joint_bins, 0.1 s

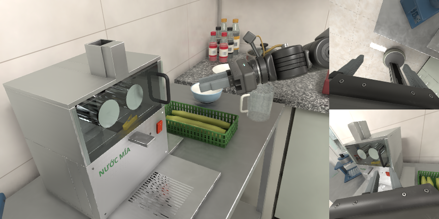R joints 18 82 -59 122 25 -15 66, 519 -397 269, 91 33 -24, 33 -94 -3, 28. L joints 143 44 -132 115 -75 32 152, 453 358 432, 0 0 -100, 0 -100 0, 110. Torso joints 879. Camera 333 199 548, 40 -78 -49, -90 -42 -7

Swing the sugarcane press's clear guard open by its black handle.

126 119 128 121 136 136 118 66 128 128 128 128 128 128 128 255 128
